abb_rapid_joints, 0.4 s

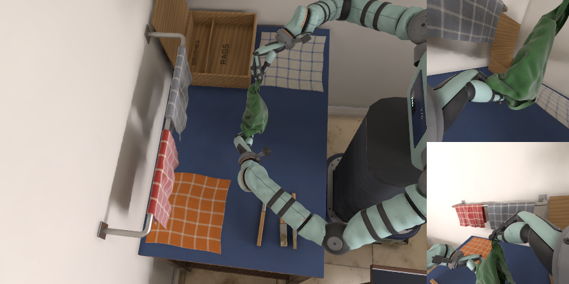R joints 57 47 -23 114 76 -65 94, 547 -61 353, 10 83 -55, 98 0 18, 0, tips 12 46 103, 19 39 104, 3 45 108. L joints 55 36 -41 75 122 -54 27, 567 25 147, -37 -79 -50, -91 42 1, 0, tips 12 -39 105, 20 -41 105, 3 -35 104. Torso joints 236. Base. Camera 519 560 1364, 13 -37 -92, -99 -12 -9
T_ROB_R: MoveAbsJ [56.5,47.4,-22.7,113.8,76.2,-65.3,93.6], vmax, fine, tool0;
T_ROB_R: g_MoveTo 0.0;
T_ROB_R: Set_thumb [11.8,45.9,102.5];
T_ROB_R: Set_index [18.8,38.6,104.4];
T_ROB_R: Set_middle [3.3,45.3,108.3];
T_ROB_L: MoveAbsJ [54.5,36.4,-40.7,75.5,121.7,-53.5,26.7], vmax, fine, tool0;
T_ROB_L: g_MoveTo 0.0;
T_ROB_L: Set_thumb [12.3,-38.8,104.9];
T_ROB_L: Set_index [20.1,-41.5,105.4];
T_ROB_L: Set_middle [3.0,-35.3,104.2];
Set_torso [235.8];
Set_base [0.0,0.0,0.0];

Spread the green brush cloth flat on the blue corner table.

T_ROB_R: MoveAbsJ [57.0,48.8,-24.2,113.4,77.0,-67.6,93.5], vmax, fine, tool0;
T_ROB_R: Set_thumb [14.7,61.0,95.5];
T_ROB_R: Set_index [15.8,26.6,98.3];
T_ROB_R: Set_middle [4.6,32.3,101.4];
T_ROB_L: MoveAbsJ [56.5,46.2,-44.4,87.7,110.6,-47.0,41.8], vmax, fine, tool0;
T_ROB_L: Set_thumb [15.0,-59.1,96.6];
T_ROB_L: Set_index [15.5,-27.2,99.0];
T_ROB_L: Set_middle [4.2,-31.9,102.1];
Set_base [0.0,0.1,0.0];
